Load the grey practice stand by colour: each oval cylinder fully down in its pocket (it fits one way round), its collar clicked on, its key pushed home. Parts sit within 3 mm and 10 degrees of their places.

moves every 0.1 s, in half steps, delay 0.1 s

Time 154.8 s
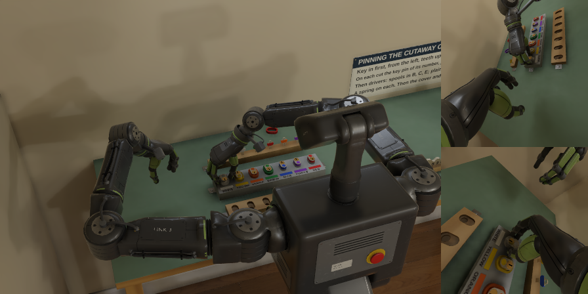C539 R490791567499600500404499471026t513526624i524567625m506568626r490543556l478542551e586729563 L448762545501600499439500421050t515485625i524421625m506420626r490460566l479461559e426730456

Rt500495500i500505500m500504500
R502498499t501495500i500505500m500504499r500498503l501498502
Ri500503500r500497504l500499503
Rt501499500m500501500r500498507l501498506
R502494499t502499500l500499504
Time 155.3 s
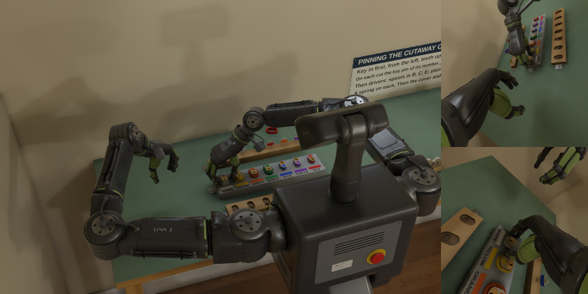C539 R490791567499600500404499471036t514522624i524572625m506573625r490540561l478540554e586729563 L448762545501600499439500421050t515485625i524421625m506420626r490460566l479461559e427730456

R502480499501498498500r500500504
R501466498499496498500r500500502l500500502
R501474498r500500502
Rr500500502
Rl500500501
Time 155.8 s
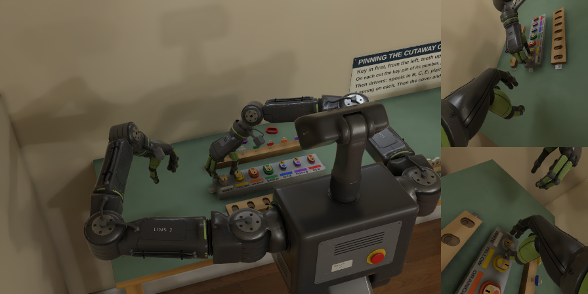C539 R490786567501600499405500470036t515521624i524572625m506573625r490540566l478540558e586727563 L448762545501600499439500421050t515485625i524421625m506420626r490460566l479461559e427730456

Rt500506500i500494500m500494500l501499501
Rt500502500i500499500m500499500
Rt500506499i499498500m500497499r500500498l501500499
Rt500504500i500495500m500495500r500500499l500500501
Ri500495500m500495500r500500501l500500501
Rt499502500i500495500m500496500r500500501
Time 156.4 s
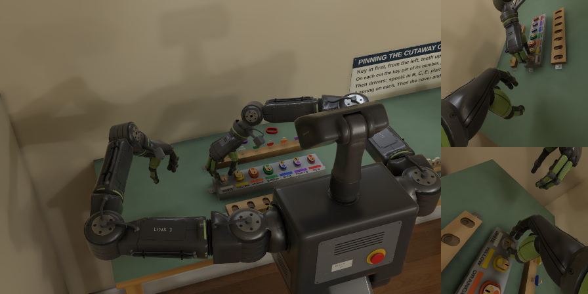C539 R490786567501600499405500470023t516528624i524566625m506566625r490540566l479539559e586727563 L448762545501600499439500421050t515485625i524421625m506420626r490460566l479461559e427730456

Rt499503500i500496500m500496500
Rt500501500i500499500m501500500
Rt501505499i500498499m500498499r500500498l500500498
Rt500501500i500499500m500499500r500500499l500501500
Rt500504499i500497499m500497499r500500499l500500499
Rt500504499i499497500m500497500r500500497l501500497
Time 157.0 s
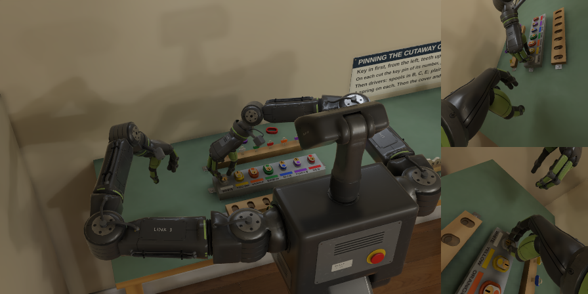C539 R490786567501600499405500470015t515532624i524562625m506562625r490540565l479539559e586727563 L448762545501600499439500421050t515485625i524421625m506420626r490460566l479461559e426730456

Rt500499500i500501500m500501500r500500501l500500501
Rt500503500i500499500m500499500r500501500l501500500
Rt500498500i500501500m500500501r500500502l500500502
Rt500503499i500498499m500497499r500500499l500500499
Rt500498501i500501501m500501501r500500501l500500501
Rr500500501
Rm500502501
hold
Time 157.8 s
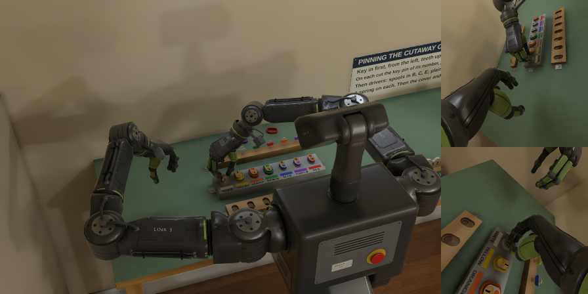C539 R490786567501600499405500470014t515532624i524562626m506561626r490540566l479539560e586727563 L448762545501600499439500421050t515485625i524421625m506420626r490460566l479461559e426730456

R502502499
R502508499502502501500
R502512499501502502500
R502514499498500506500
R504514501498500508500
